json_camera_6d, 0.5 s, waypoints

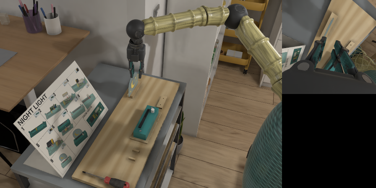R -22 -106 1413, 0 76 65, 99 9 -10, 27. Camera 1026, 0 -75 -66
{"arm": {"position": [-0.022, -0.106, 1.413], "rotation": [0.138, -0.648, 0.749, 0.990, 0.092, -0.103], "gripper": 0.027}}

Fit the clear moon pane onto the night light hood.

{"arm": {"position": [-0.037, -0.120, 1.438], "rotation": [0.350, -0.618, 0.704, 0.937, 0.237, -0.257], "gripper": 0.027}}
